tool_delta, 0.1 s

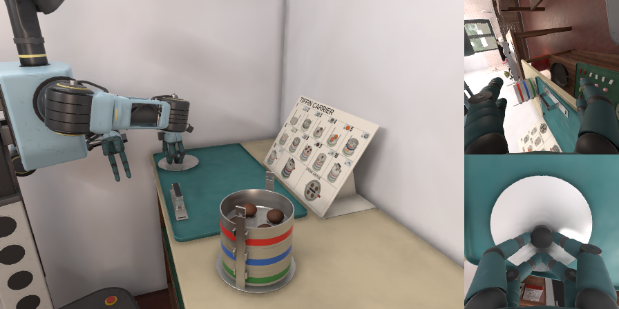R -235 496 1163, 0 100 -1, 55 -1 -84, 26, tips 19 -21 130, 19 21 131, -19 5 130, -19 -5 130. L -374 416 946, 38 42 -82, 0 89 45, 112, tips 19 66 131, 19 -66 131, -19 -66 131, -19 66 131. Base. Camera 523, 0 38 93, 100 1 0

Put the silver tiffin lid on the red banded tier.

R499502491500500500485t500528486i500457473m500464470r500536470 Lm500500500
